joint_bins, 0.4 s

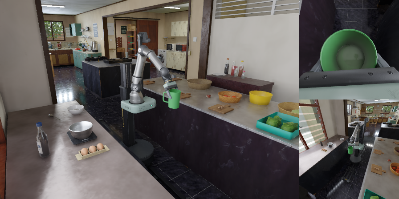R joints -40 9 -45 116 18 24 -16, 569 -9 222, 56 0 -83, -1 -100 0, 95. Torso joints 435. Base. Camera 1579 -1190 712, -71 63 -32, 67 75 0

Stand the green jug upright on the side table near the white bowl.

128 128 128 128 128 128 128 205 128 154 125 73
